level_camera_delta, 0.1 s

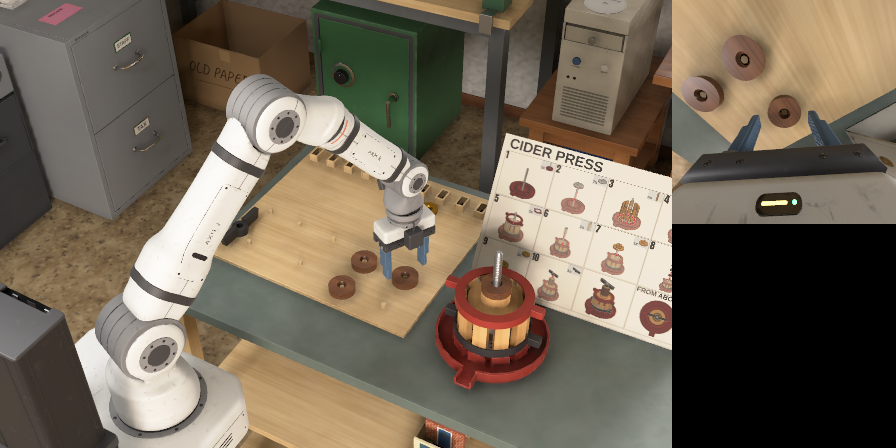R 73 1251 1329, 0 100 -1, 89 0 47, 68. Base. Camera 1303, -3 65 76, 100 5 0

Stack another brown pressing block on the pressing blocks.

R500504499501500500500 B500500500
